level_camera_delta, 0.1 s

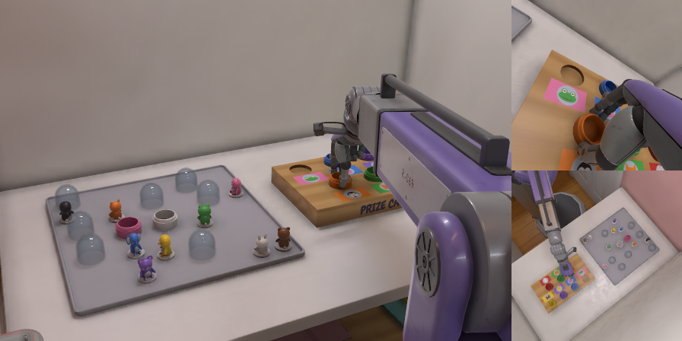R 184 544 1102, 0 100 0, -6 0 100, 42, tips 16 16 122, 24 73 123, 6 73 123, -8 28 64, -17 31 56. Base. Camera 605, 0 43 90, 100 0 0

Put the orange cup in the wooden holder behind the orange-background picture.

R500503500500500500485t501520495i499490498m500489497r500500499l501500501 B500500500
